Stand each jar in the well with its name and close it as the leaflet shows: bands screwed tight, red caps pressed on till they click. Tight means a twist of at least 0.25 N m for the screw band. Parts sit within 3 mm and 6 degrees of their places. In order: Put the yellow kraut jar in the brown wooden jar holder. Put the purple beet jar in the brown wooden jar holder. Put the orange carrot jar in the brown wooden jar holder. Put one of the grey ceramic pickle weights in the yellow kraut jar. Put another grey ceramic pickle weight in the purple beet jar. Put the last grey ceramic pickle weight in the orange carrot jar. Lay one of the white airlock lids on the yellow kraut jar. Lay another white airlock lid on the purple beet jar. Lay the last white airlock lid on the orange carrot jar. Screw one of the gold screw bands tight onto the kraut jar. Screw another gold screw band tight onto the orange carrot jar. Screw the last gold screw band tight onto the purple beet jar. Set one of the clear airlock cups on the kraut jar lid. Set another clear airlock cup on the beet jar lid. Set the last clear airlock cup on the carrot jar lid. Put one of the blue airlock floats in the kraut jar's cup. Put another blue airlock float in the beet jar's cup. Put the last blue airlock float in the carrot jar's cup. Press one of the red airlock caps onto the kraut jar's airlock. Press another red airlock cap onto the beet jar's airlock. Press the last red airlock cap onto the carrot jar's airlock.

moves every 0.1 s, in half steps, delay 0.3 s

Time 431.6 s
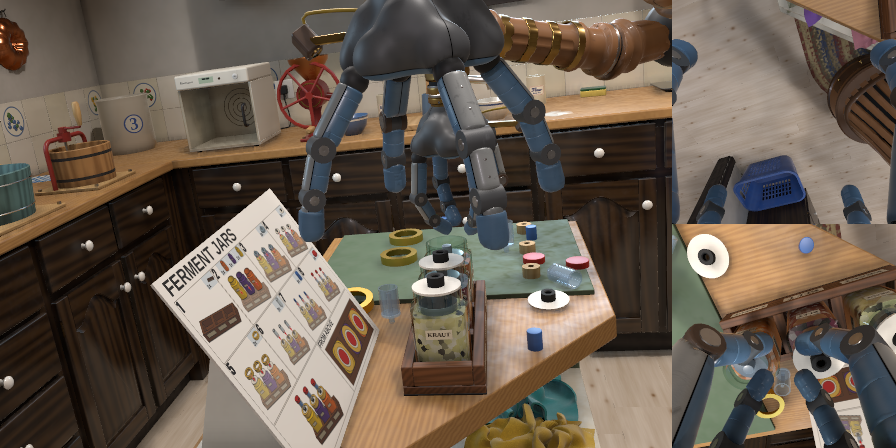C515 R538575505502600503403503475037t500472679i528500679m500528679r472500679e634517533 L513535393500600500477500597195t500610679i610500679m500390679r390500679e609500414

R585580541506510500500
R576578538506510500500
R568572533504508501500
R548556522501506501500
R524536512
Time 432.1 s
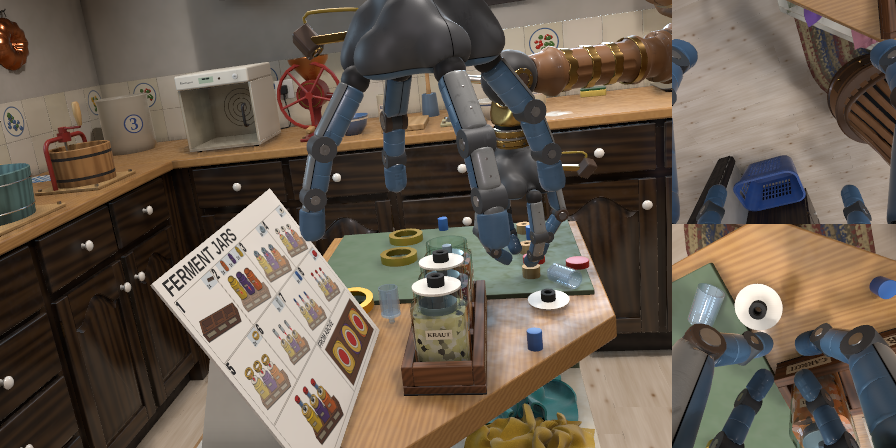C515 R563596516503600509401504485037t500472679i528500679m500528679r472500679e659516539 L513535393500600500477500597195t500610679i610500679m500390679r390500679e609500414

R509518505
hold
hold
R503498500
hold
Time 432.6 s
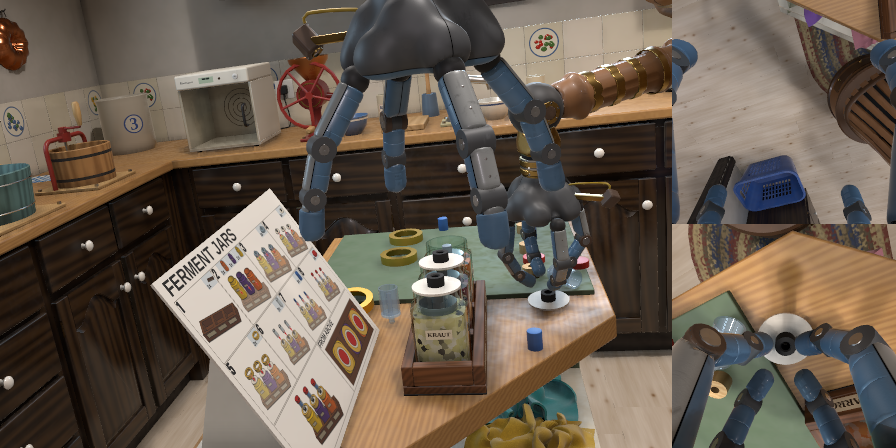C515 R571607521503599510401504488037t500472679i528500679m500528679r472500679e667514541 L513535393500600500477500597195t500610679i610500679m500390679r390500679e609500414

R504502496503500500500
R504506493504500501500
R504518496
R503526500
R501526501
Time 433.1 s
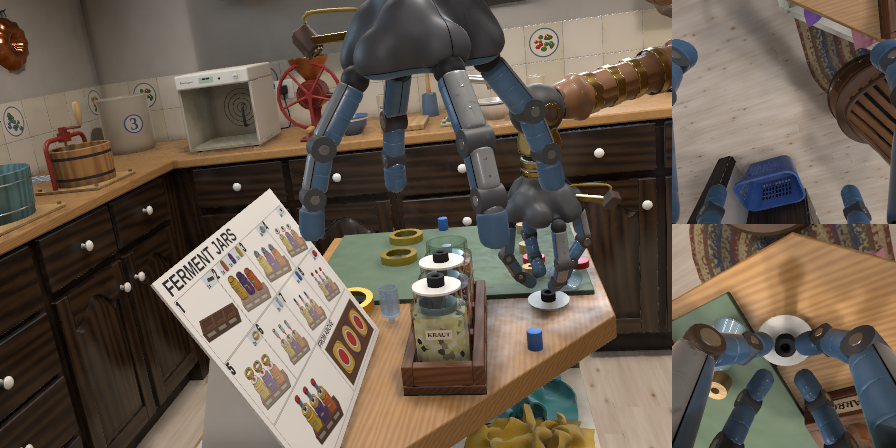C515 R571608520503599511401504488037t500472679i528500679m500528679r472500679e667514541 L513535393500600500477500597195t500610679i610500679m500390679r390500679e609500414

R503520503
R503512503
hold
hold
hold
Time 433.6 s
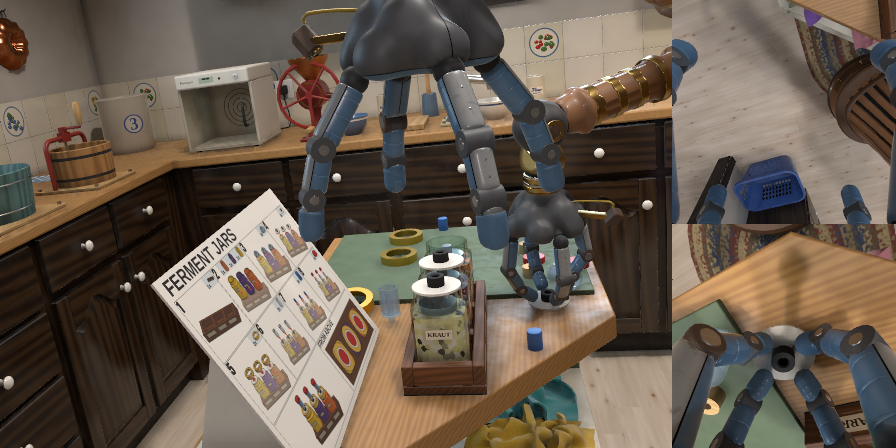C515 R571614520503599512401504489037t500472679i528500679m500528679r472500679e666514541 L513535393500600500477500597195t500610679i610500679m500390679r390500679e609500414

Rt500506500i495500500m500496500r505500500
hold
Rt500506499i495500500m500496500
Rt500506500i495500500m500495500r505500500
Rt500505500i495500500r505500500
Rt500505500i495500500m500495500r505500500
